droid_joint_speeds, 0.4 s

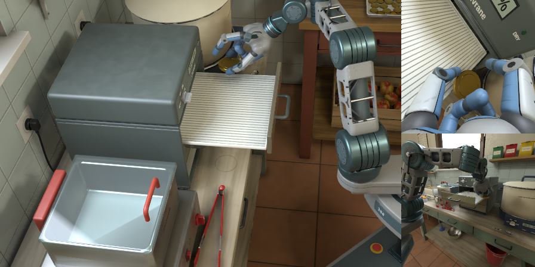R joints 39 75 21 83 -66 39 71, 255 -584 246, 58 -43 -69, -58 -81 2, 58, tips 0 -34 164, 62 0 157, 0 43 161, 23 0 99. Torso joints 566. Camera 1002 530 1326, -33 -61 -72, -82 56 -10

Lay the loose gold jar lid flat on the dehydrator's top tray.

[-0.53, 0.23, -0.38, 0.49, 0.27, -0.03, -0.09, 0.73, 0.000, 0.000, 0.000, 0.000, 0.000, 0.000, 0.000, 0.000, 0.000, 0.000, 0.000, 0.000, 0.000]
